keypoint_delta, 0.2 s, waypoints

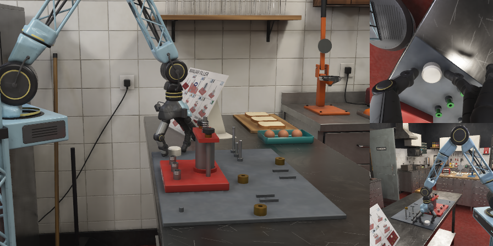R -37 430 1657, 1 100 0, 77 0 63, 61, tips 0 -43 176, 30 124 157, 0 41 178, -30 124 157. Base. Camera 465, 0 20 98, 100 0 0

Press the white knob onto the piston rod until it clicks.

R500500500507500505493500495t500505500i500500500m500496500r500499501 B500500500
